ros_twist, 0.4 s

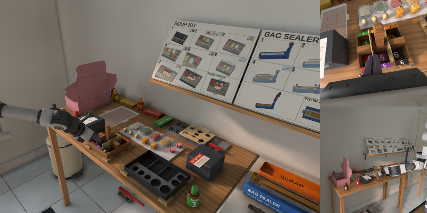R 744 15 56, 65 -20 -74, -29 -96 1, 2. Base. Camera 68 -587 660, 82 35 -44, 41 -91 3

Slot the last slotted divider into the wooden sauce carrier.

twist: {linear: {x: -0.001, y: 0.001, z: -0.006}, angular: {x: 0.00, y: 0.00, z: 0.00}}
gripper: {position: 0.000}
cmd_vel: {linear: {x: 0.000, y: 0.000}, angular: {z: 0.000}}
